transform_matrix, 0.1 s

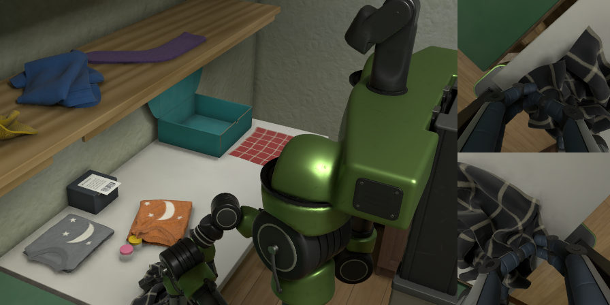R 425 -32 22, 0 0 -100, -70 -71 0, 0, tips 0 -7 142, 12 9 144, -12 9 145. L 425 74 22, 0 0 -100, 73 -68 0, 0, tips 0 0 140, 12 -4 144, -12 -4 143. Base. Camera -134 902 1040, 40 -77 -49, -88 -47 3
right matrix: 0.710 -0.704 0.003 0.425 -0.704 -0.710 0.000 -0.032 0.002 -0.002 -1.000 0.022; gripper: 0.000; thumb: 0.000 -0.007 0.142; index: 0.012 0.009 0.144; middle: -0.012 0.009 0.145
left matrix: 0.681 0.732 0.002 0.425 0.732 -0.681 0.001 0.074 0.002 0.000 -1.000 0.022; gripper: 0.000; thumb: 0.000 0.000 0.140; index: 0.012 -0.004 0.144; middle: -0.012 -0.004 0.143
base: 0.000 0.000 0.000

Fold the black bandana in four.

right matrix: 0.710 -0.704 0.004 0.425 -0.704 -0.710 0.000 -0.034 0.003 -0.003 -1.000 0.042; thumb: 0.000 0.008 0.134; index: 0.012 -0.004 0.139; middle: -0.012 -0.004 0.139
left matrix: 0.681 0.732 0.002 0.425 0.732 -0.681 0.001 0.077 0.002 0.000 -1.000 0.041; thumb: 0.000 -0.011 0.135; index: 0.012 0.007 0.138; middle: -0.012 0.007 0.138
